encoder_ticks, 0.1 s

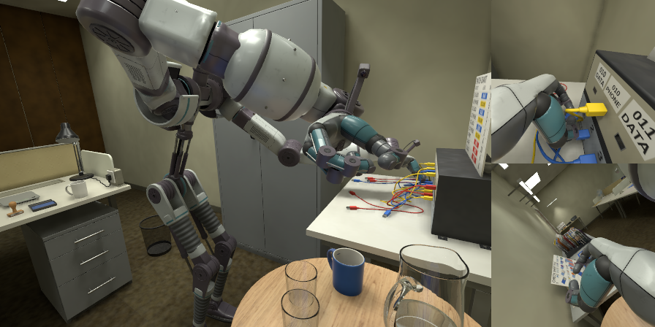R joints 139 53 -139 102 43 -109 -154, 736 -596 1158, 66 -67 -34, -71 -70 0, 7, tips 24 39 133, 26 78 135, 9 54 93. L joints 65 11 -10 55 -24 -64 108, 1011 389 844, 63 -7 -78, -8 -100 3, 1, tips 22 -42 134, 27 -71 136, 9 -56 78. Torso joints 493. Base. Camera 702 -926 1251, -41 88 -24, 91 40 -7
3626,2652,468,3208,2539,808,296,7,24,39,133,26,78,135,9,54,93,2783,2170,1939,2679,1777,1324,3272,1,22,-42,134,27,-71,136,9,-56,78,493,0,0,2048

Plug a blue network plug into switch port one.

3626,2652,468,3208,2539,807,296,7,24,39,133,26,78,135,9,54,92,2787,2169,1939,2673,1776,1327,3273,0,24,-52,130,29,-61,130,9,-56,77,493,0,0,2048
